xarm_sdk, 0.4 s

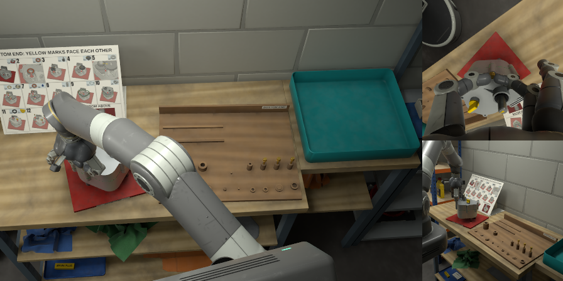R 612 405 166, 0 0 -100, 66 75 0, 4, tips 0 -15 157, 30 100 173, 0 12 160, -30 101 174. Base. Camera -160 240 1441, 52 -15 -84, -21 -98 4
arm.set_servo_cartesian([612.3, 404.8, 166.4, -179.8, -0.2, 138.7])
arm.set_gripper_position(22)
arm.move_thumb(0.0, -15.3, 157.4)
arm.move_index(30.3, 100.2, 173.5)
arm.move_middle(0.0, 12.1, 159.7)
arm.move_ring(-30.3, 101.1, 173.6)
base.move(0.0, 0.0, 0.0)

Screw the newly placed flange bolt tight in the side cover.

arm.set_servo_cartesian([611.7, 403.4, 166.7, -179.7, -0.2, 175.5])
arm.set_gripper_position(61)
arm.move_thumb(0.0, -18.1, 157.4)
arm.move_index(30.3, 105.3, 170.9)
arm.move_middle(0.0, 15.1, 159.7)
arm.move_ring(-30.3, 106.2, 171.3)
